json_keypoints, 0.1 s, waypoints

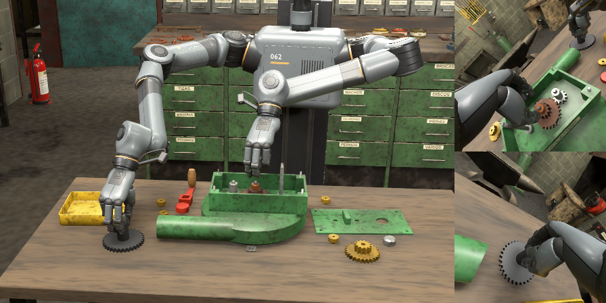R 751 -366 50, 0 0 -100, 99 -16 1, 19, tips 18 29 123, 25 65 125, 6 64 125, -14 42 56. L 576 -59 155, 0 0 -100, -99 10 0, 32, tips 16 -22 123, 26 -71 125, 6 -71 124, -13 -40 66. Base. Camera 1935 141 763, -91 -18 -38, -20 98 0
{"right": {"points": [750.4, -365.9, 170.4, 732.0, -362.9, 50.3, 770.1, -369.2, 50.5], "thumb": [18.5, 29.3, 123.1], "index": [25.2, 65.2, 124.9], "middle": [5.6, 63.8, 124.9], "ring": [-13.5, 42.5, 56.4]}, "left": {"points": [576.3, -59.3, 275.0, 550.2, -56.7, 155.0, 601.9, -62.1, 154.9], "thumb": [16.4, -22.4, 123.0], "index": [25.7, -70.8, 124.9], "middle": [5.6, -70.9, 124.2], "ring": [-13.1, -40.3, 66.3]}, "base": [0.0, 0.0, 0.000]}

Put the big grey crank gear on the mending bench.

{"right": {"points": [751.2, -366.3, 173.1, 739.5, -364.2, 53.1, 762.9, -368.1, 53.1], "thumb": [27.1, 79.7, 90.0], "index": [22.1, 34.0, 109.9], "middle": [5.6, 35.5, 108.5], "ring": [-13.4, 42.5, 56.3]}, "left": {"points": [576.0, -59.5, 275.3, 550.0, -56.0, 155.3, 602.5, -62.0, 155.4], "thumb": [16.4, -22.5, 123.0], "index": [26.1, -70.7, 124.9], "middle": [5.6, -70.8, 124.3], "ring": [-13.4, -41.0, 65.6]}}
